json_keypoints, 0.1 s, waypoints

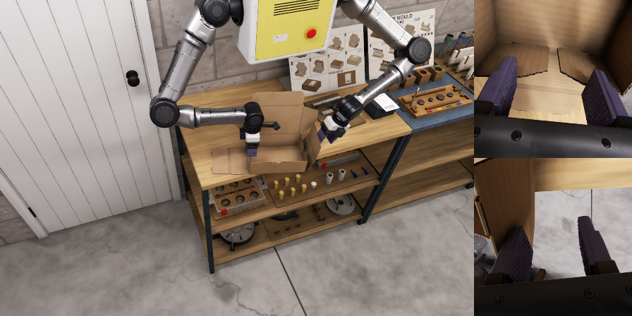R -201 -152 115, 10 35 -93, 1 -94 -35, 50. L -119 138 83, -1 0 -100, -96 29 1, 70. Base. Camera -1050 548 1153, 62 -23 -75, -34 -94 1
{"right": {"points": [-213.7, -193.8, 226.4, -201.7, -119.1, 126.9, -200.9, -184.9, 102.3]}, "left": {"points": [-117.8, 138.3, 203.0, -161.9, 151.3, 83.3, -75.3, 125.1, 82.7]}, "base": [0.0, 0.0, 0.000]}

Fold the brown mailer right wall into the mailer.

{"right": {"points": [-201.9, -138.7, 230.2, -186.7, -79.0, 121.3, -202.2, -145.8, 105.3]}, "left": {"points": [-114.6, 138.8, 193.9, -159.0, 152.5, 74.1, -71.1, 125.8, 73.7]}, "base": [0.0, 0.3, 0.000]}
